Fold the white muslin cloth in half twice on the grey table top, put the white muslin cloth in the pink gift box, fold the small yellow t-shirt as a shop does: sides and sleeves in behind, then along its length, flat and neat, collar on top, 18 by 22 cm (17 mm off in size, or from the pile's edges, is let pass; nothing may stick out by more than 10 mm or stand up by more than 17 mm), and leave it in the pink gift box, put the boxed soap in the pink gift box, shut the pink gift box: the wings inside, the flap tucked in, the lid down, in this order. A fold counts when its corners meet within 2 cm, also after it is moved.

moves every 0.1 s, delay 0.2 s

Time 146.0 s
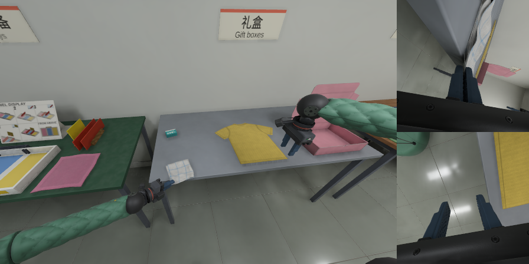C538 R599610355500600499492501600045e690549269 L463674354567534566525406523003e324625250

hold
L500495500497500502500
L500490500495501505500
L500482503492501508500e491464539
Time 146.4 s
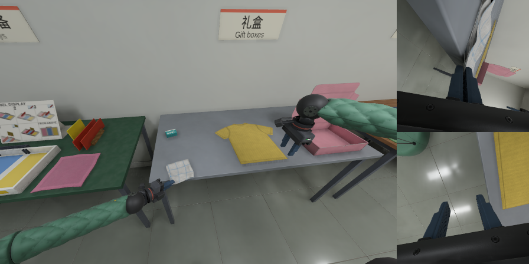C538 R599610355500600499492501600045e690549269 L463674354567534566525406524003e324625250

L500475505491501510500e493466538
L501469506490502510500e496471534
L502470506490502510500e500478531
R499497498 L503467508491502510500e502476535
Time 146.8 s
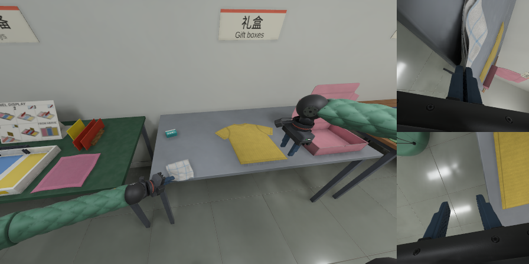C538 R599611355500600499492501600045e690549269 L464665356562551560537414535003e321612265

L503467508491503510500
L503466511491503510500
L504466512491503509500
L505464512491503509500
